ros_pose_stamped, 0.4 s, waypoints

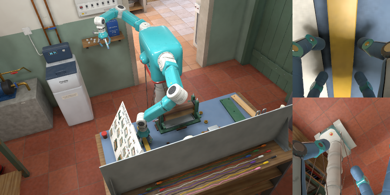R 401 -326 355, -1 -2 -100, -98 -20 1, 45, tips 0 -29 123, 93 0 112, 0 29 123, -93 0 111. L 299 547 39, 0 0 -100, -67 -74 -1, 62, tips 0 37 123, 37 0 123, 0 -37 123, -38 0 123. Base. Camera 431 1477 1292, -14 -73 -67, -96 26 -8
right_pose: {position: {x: 0.4008, y: -0.3263, z: 0.3547}, orientation: {x: 0.775, y: -0.632, z: 0.002, w: 0.010}}
right_gripper: {position: 0.0450}
right_thumb: {thumb_x: 0.0000, thumb_y: -0.0294, thumb_z: 0.1233}
right_index: {index_x: 0.0926, index_y: 0.0000, index_z: 0.1117}
right_middle: {middle_x: 0.0000, middle_y: 0.0290, middle_z: 0.1232}
right_ring: {ring_x: -0.0932, ring_y: 0.0000, ring_z: 0.1112}
left_pose: {position: {x: 0.2993, y: 0.5467, z: 0.0386}, orientation: {x: -0.933, y: 0.361, z: -0.001, w: 0.003}}
left_gripper: {position: 0.0616}
left_thumb: {thumb_x: 0.0000, thumb_y: 0.0375, thumb_z: 0.1231}
left_index: {index_x: 0.0370, index_y: 0.0000, index_z: 0.1227}
left_middle: {middle_x: 0.0000, middle_y: -0.0375, middle_z: 0.1230}
left_ring: {ring_x: -0.0375, ring_y: 0.0000, ring_z: 0.1229}
base: {forward: 0.0000, left: 0.0000, turn_left: 0.000}

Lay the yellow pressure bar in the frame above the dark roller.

right_pose: {position: {x: 0.4007, y: -0.3264, z: 0.3547}, orientation: {x: 0.775, y: -0.632, z: 0.002, w: 0.010}}
right_gripper: {position: 0.0452}
right_thumb: {thumb_x: 0.0000, thumb_y: -0.0293, thumb_z: 0.1233}
right_index: {index_x: 0.0966, index_y: 0.0000, index_z: 0.1079}
right_middle: {middle_x: 0.0000, middle_y: 0.0292, middle_z: 0.1232}
right_ring: {ring_x: -0.0969, ring_y: 0.0000, ring_z: 0.1076}
left_pose: {position: {x: 0.2988, y: 0.5468, z: 0.0254}, orientation: {x: -0.933, y: 0.361, z: -0.001, w: 0.003}}
left_gripper: {position: 0.0618}
left_index: {index_x: 0.0372, index_y: 0.0000, index_z: 0.1227}
left_middle: {middle_x: 0.0000, middle_y: -0.0378, middle_z: 0.1230}
left_ring: {ring_x: -0.0378, ring_y: 0.0000, ring_z: 0.1229}
